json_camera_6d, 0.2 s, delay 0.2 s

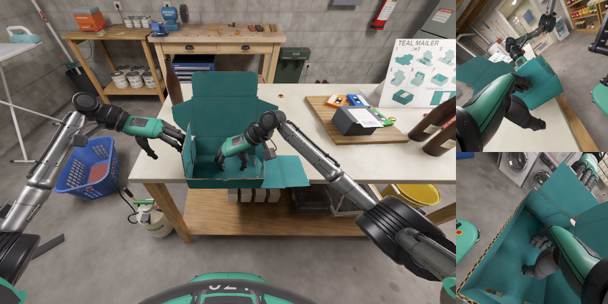R 15 54 581, 0 68 74, -100 -3 2, 50, tips 15 14 125, 21 79 126, 4 79 125, -13 80 121, -28 82 109. L -186 3 518, 32 64 70, -95 21 23, 84, tips 15 2 125, 21 -96 126, 4 -97 125, -12 -97 121, -28 -100 105. Base. Head 0 45. Camera 1384, 0 -67 -74
{"right": {"position": [0.015, 0.054, 0.581], "rotation": [-0.035, 0.737, -0.675, -0.999, -0.027, 0.023], "gripper": 0.050, "thumb": [0.015, 0.014, 0.125], "index": [0.021, 0.079, 0.126], "middle": [0.004, 0.079, 0.125], "ring": [-0.013, 0.080, 0.121], "little": [-0.028, 0.082, 0.109]}, "left": {"position": [-0.186, 0.003, 0.518], "rotation": [0.001, 0.740, -0.673, -0.949, 0.214, 0.233], "gripper": 0.084, "thumb": [0.015, 0.002, 0.125], "index": [0.021, -0.096, 0.126], "middle": [0.004, -0.097, 0.125], "ring": [-0.012, -0.097, 0.121], "little": [-0.028, -0.100, 0.105]}, "base": [0.000, 0.000, 0.000], "head": [0.002, 0.786]}

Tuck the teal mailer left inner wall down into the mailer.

{"right": {"position": [0.017, 0.060, 0.586], "rotation": [-0.036, 0.733, -0.679, -0.999, -0.029, 0.022], "gripper": 0.051, "thumb": [0.016, 0.014, 0.125], "index": [0.020, 0.078, 0.126], "middle": [0.003, 0.081, 0.126], "ring": [-0.013, 0.080, 0.121], "little": [-0.027, 0.082, 0.109]}, "left": {"position": [-0.156, -0.006, 0.515], "rotation": [0.002, 0.735, -0.679, -0.953, 0.208, 0.222], "gripper": 0.085, "thumb": [0.015, 0.002, 0.124], "index": [0.021, -0.097, 0.126], "middle": [0.004, -0.096, 0.125], "ring": [-0.012, -0.097, 0.122], "little": [-0.027, -0.097, 0.107]}, "base": [0.000, 0.000, 0.000], "head": [0.001, 0.786]}
